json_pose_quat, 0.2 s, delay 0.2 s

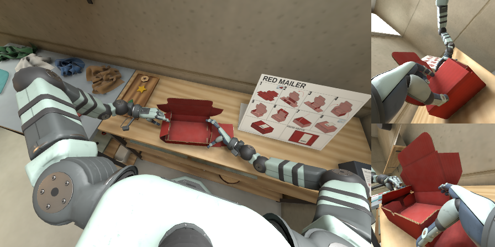R 401 3 842, -24 91 -33, 90 34 27, 81, tips 1 -21 97, 18 109 91, 3 109 91, -11 112 87. L 384 222 875, 11 -59 -80, -16 78 -60, 37, tips 13 -5 104, 13 -74 106, 5 -37 62, -8 -34 55. Base. Head 17 62. Camera 115 20 1461, 45 14 -88, 30 -95 0
{"right": {"position": [0.401, 0.003, 0.842], "rotation": [0.403, -0.397, -0.712, -0.417], "gripper": 0.081, "thumb": [0.001, -0.021, 0.097], "index": [0.018, 0.109, 0.091], "middle": [0.003, 0.109, 0.091], "ring": [-0.011, 0.112, 0.087]}, "left": {"position": [0.384, 0.222, 0.875], "rotation": [0.027, -0.095, 0.943, -0.318], "gripper": 0.037, "thumb": [0.013, -0.005, 0.104], "index": [0.013, -0.074, 0.106], "middle": [0.005, -0.037, 0.062], "ring": [-0.008, -0.034, 0.055]}, "base": [0.000, 0.000, 0.000], "head": [0.305, 1.079]}

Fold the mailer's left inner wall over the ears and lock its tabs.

{"right": {"position": [0.401, 0.004, 0.840], "rotation": [0.407, -0.400, -0.709, -0.414], "thumb": [0.002, -0.020, 0.098], "middle": [0.003, 0.109, 0.092], "ring": [-0.015, 0.111, 0.088]}, "left": {"position": [0.387, 0.216, 0.872], "rotation": [0.029, -0.099, 0.941, -0.322], "index": [0.013, -0.074, 0.105], "middle": [0.005, -0.037, 0.063], "ring": [-0.008, -0.033, 0.055]}}
